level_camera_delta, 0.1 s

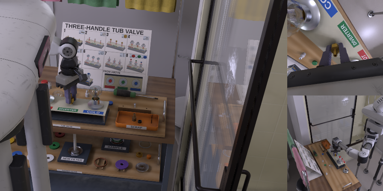R -241 771 1213, 0 100 0, -51 0 -86, 21. Base. Camera 1700, 3 52 85, 100 -7 0

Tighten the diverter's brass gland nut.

R499500502499554500494 B500500500
